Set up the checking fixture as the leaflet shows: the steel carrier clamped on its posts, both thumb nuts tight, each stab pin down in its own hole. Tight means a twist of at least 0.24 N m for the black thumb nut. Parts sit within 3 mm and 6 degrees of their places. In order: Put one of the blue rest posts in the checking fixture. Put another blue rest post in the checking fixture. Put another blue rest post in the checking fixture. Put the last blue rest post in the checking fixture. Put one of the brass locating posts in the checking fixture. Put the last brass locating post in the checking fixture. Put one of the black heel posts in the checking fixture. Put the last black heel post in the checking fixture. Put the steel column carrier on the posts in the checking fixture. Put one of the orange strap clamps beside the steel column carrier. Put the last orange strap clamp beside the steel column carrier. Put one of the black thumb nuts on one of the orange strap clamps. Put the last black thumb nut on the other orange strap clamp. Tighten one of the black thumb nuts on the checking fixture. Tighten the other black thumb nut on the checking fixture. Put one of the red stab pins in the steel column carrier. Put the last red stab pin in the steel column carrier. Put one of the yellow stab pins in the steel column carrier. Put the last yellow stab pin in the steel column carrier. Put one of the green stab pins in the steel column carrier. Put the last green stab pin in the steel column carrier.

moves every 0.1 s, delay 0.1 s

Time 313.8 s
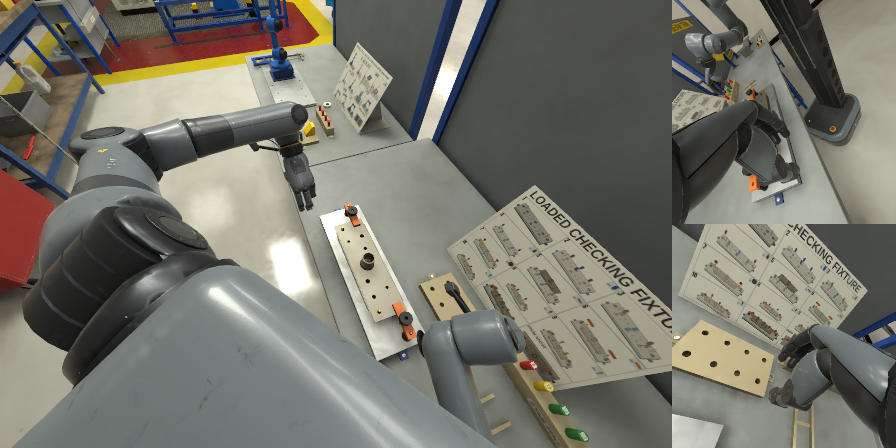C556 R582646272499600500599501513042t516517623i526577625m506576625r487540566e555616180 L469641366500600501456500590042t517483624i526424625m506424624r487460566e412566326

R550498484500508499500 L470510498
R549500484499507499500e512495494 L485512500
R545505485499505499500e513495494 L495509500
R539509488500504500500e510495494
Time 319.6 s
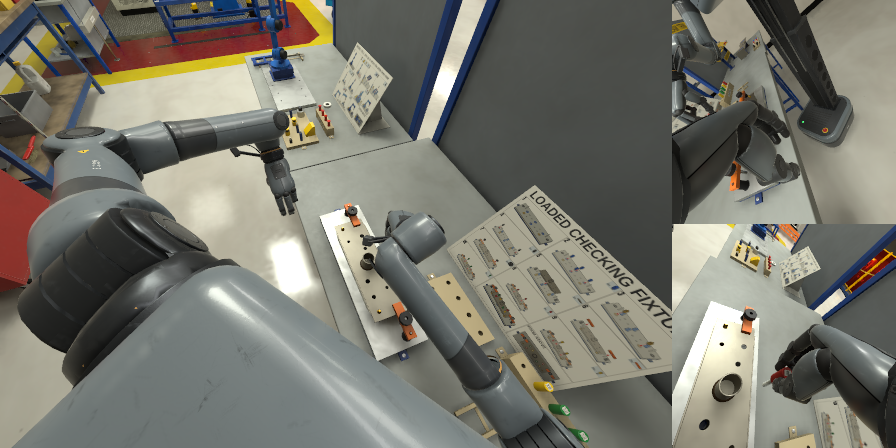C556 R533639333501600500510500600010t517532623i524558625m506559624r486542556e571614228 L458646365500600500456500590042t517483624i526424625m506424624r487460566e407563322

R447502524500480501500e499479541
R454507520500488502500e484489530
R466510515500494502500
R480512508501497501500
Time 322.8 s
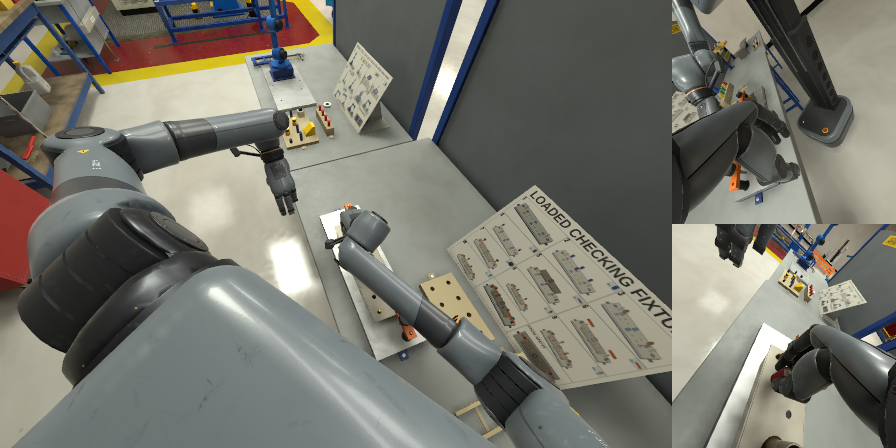C556 R508657345500600501484499599010t517532623i524558625m506558624r486542556e565607246 L458646365500600500456500590042t517483624i526424625m506424624r487460566e407563322

R500505500
R500505499
R500504499
hold
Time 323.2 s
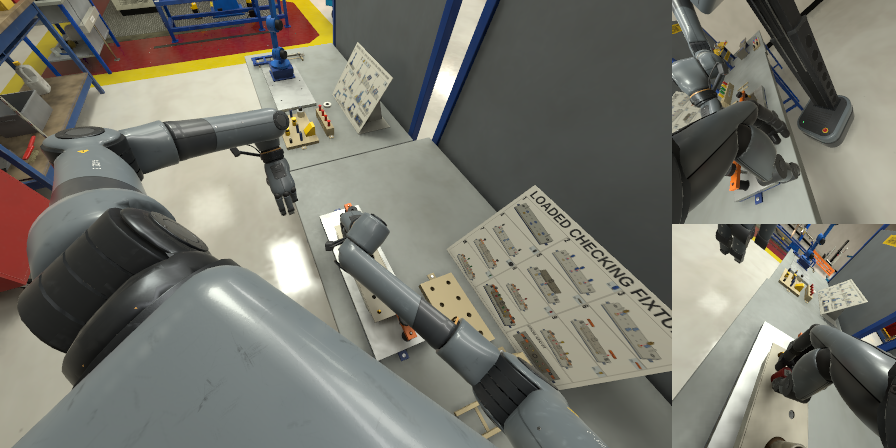C556 R508658345500600501484499599010t517532623i524558625m506558624r486542556e564608246 L458646365500600500456500590042t517483624i526424625m506424624r487460566e407563322

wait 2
R500502500t501509497i500494498m500496498
Rt500501500i500499500m500499500
R500501499t500499500i500501500m500501500
R500500499t500499500i500502500m500502500
Rt500499500i500502500m500502500
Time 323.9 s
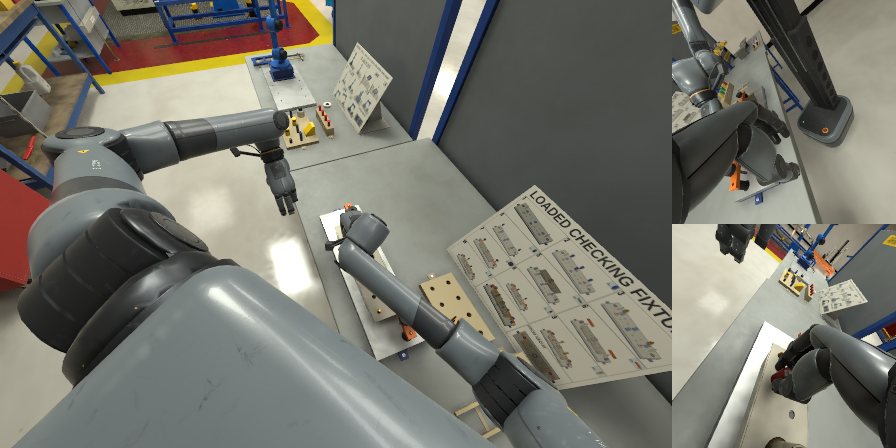C556 R508658345500600501484499599013t517530624i525559625m506560624r486542556e564608246 L458646365500600500456500590042t517483624i526424625m506424624r487460566e407563322

R501498500t500498500i500503500m500502500
R501490500t500493500i501510500m500509500r500499503
R502482499t500492500i501510500m500510500r500499505
R507477492t500495500r500499505
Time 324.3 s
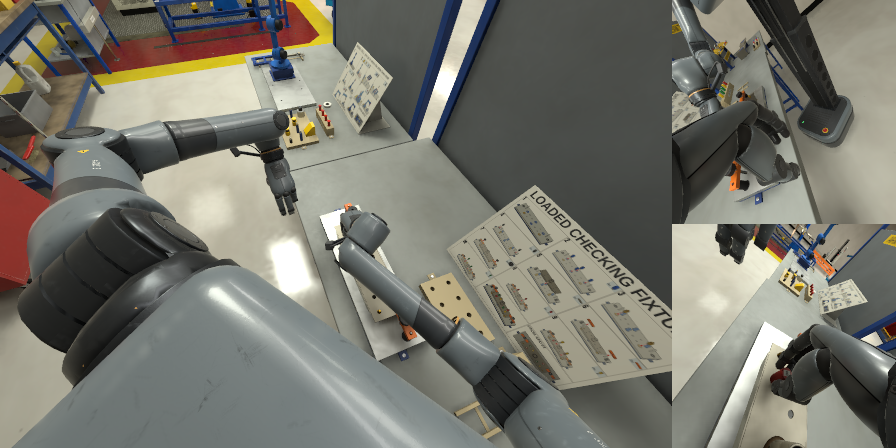C556 R508657345500600501484499599020t517527624i525564625m506564624r487542557e565607246 L458646365500600500456500590042t517483624i526424625m506424624r487460566e407563322

R515476483500498500500m500503500r500499506
R528481470500493500500r500499505e536499476
R539489458499489500500e548497464
R544495452499483500500r500500502e553491457
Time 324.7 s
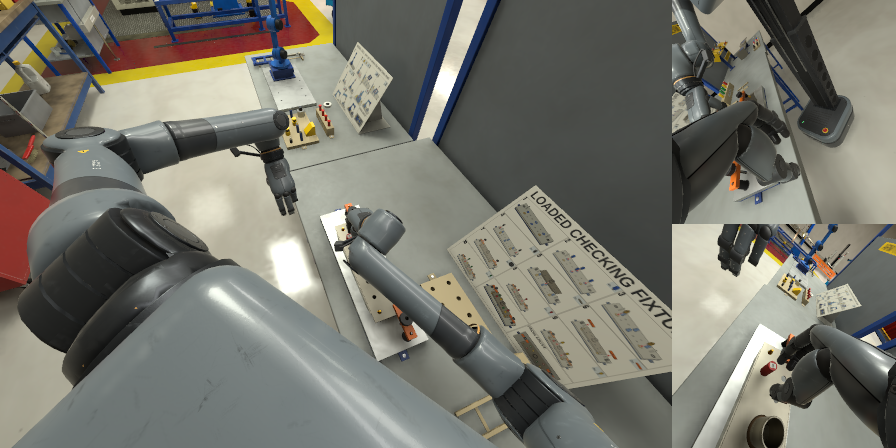C556 R517647335500600501477499597033t517522624i526571625m506571624r487540565e580607236 L459646365500600500456500590042t517483624i526424625m506424624r487460566e408563322

R545498450499478500500e555482455
R545499451499476500500e554472455
R544500451499475501500e551463457
R544499451499475501500
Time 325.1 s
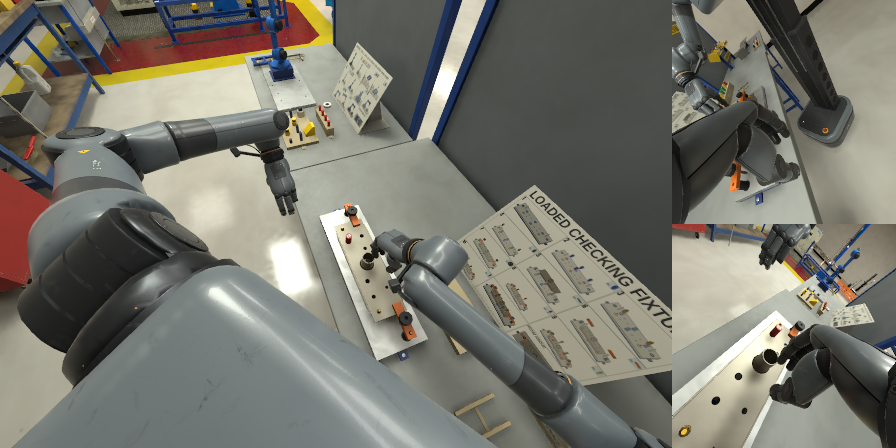C556 R533646317500600501452499588033t517522624i526571625m506571624r487540566e596601221 L458646365500600500456500590042t517483624i526424625m506424624r487460566e407563322

R545498451499475500500
R545498451499475500500
R545499451499475501500
R546499451499475501500
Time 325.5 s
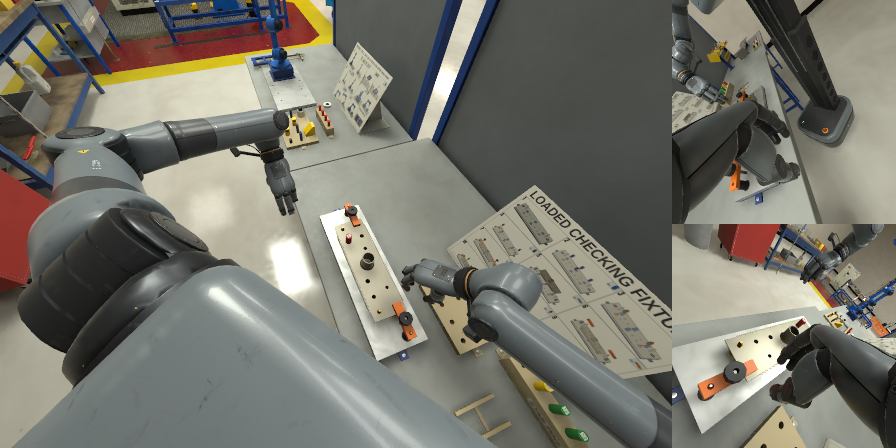C556 R552646296500600501424500565033t517522624i526571625m506571624r487540567e613580204 L458646365500600500456500590042t517483624i526424625m506424624r487460566e407563322

R546499451499475501500
R545498452499475500500
R545498452499475500500
R545499451499475501500
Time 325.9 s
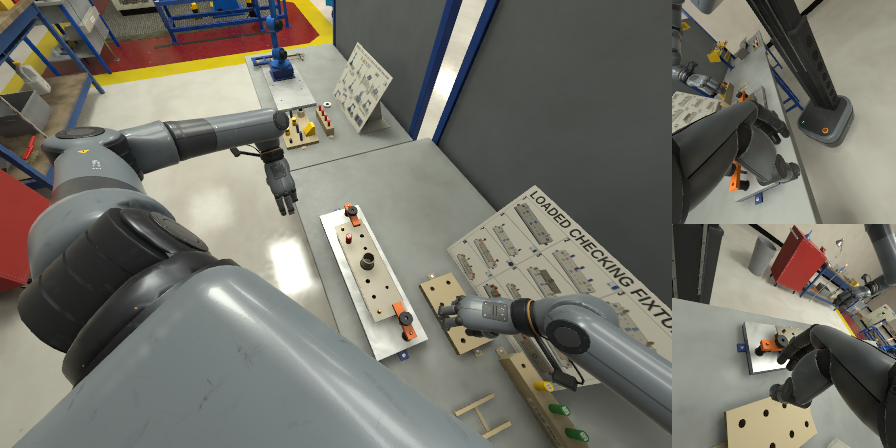C556 R571645275500600501406500533033t517522624i526571625m506571624r487540567e618560192 L458646365500600500456500590042t517483624i526424625m506424624r487460566e407563322

R545499451499475501500
R545499451499475500500
R545499451499475500500
R545499451499475500500
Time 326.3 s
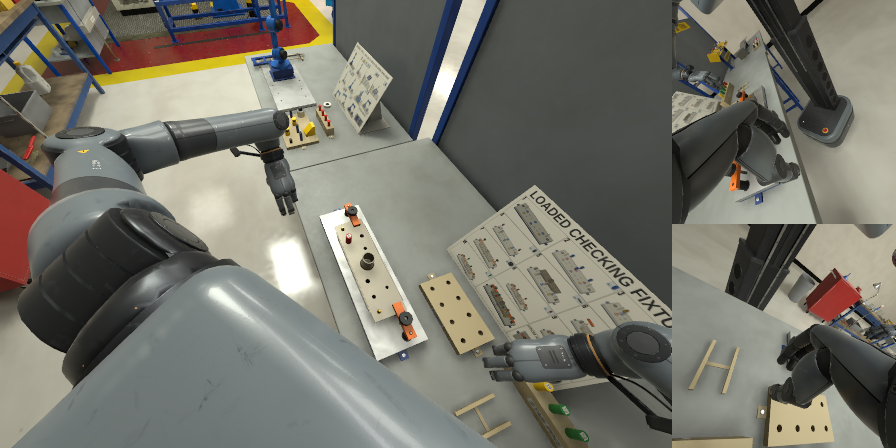C556 R589645254500600501400500497033t517522624i526571625m506571624r487540567e616550183 L458646365500600500456500590042t517483624i526424625m506424624r487460566e407563322

R546499451499475500500
R546499451499475500500
R546499450499476500500
R545500450499478499500
